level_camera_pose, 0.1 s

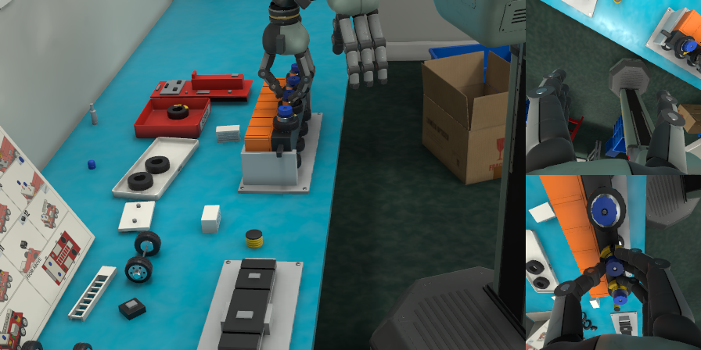R 6 649 1513, -1 100 0, 98 0 -22, 22, tips 0 -19 145, 23 11 145, 0 21 147, -23 11 145. L 112 489 1248, 0 100 0, -24 0 97, 126, tips 0 76 145, 23 -74 147, 0 -74 147, -23 -74 147. Base. Camera 808, -3 49 87, 100 7 0
R501662628499600500598500478022t500500500i500500500m500500500r500500500 L528622562500600500476500597126t500500500i500500500m500500500r500500500 B500500500

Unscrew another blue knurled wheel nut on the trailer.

R501662628500600500597500525007t500505499i500501500m500492498r500501501
